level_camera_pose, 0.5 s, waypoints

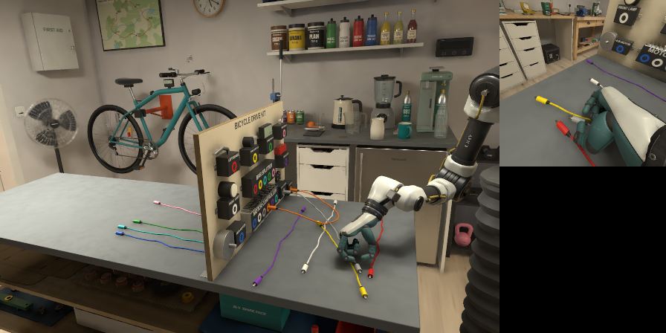R 265 541 844, -1 88 -48, -100 0 1, 7, tips 18 31 106, 18 63 108, 6 43 74, -10 40 66, -21 39 59. Base. Camera 560, -2 29 96, 100 5 0
R566635461499588452400500501007t500500500i500500500m500500500r500500500l500500500 B500500500

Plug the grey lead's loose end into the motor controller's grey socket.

R567640461499588452400500501007
